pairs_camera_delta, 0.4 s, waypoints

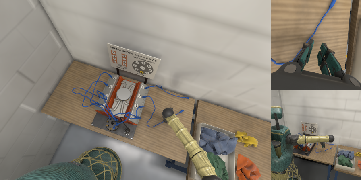R 295 273 1193, 22 42 88, 73 53 -43, 24. Base. Camera 1303, 6 -40 -91

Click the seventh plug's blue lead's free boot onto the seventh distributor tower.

position x=+36 y=-33 z=-17 rotation rx=-11.1 ry=-6.2 rz=-22.0 | base forward=+0 left=+0 turn_left=+0.0
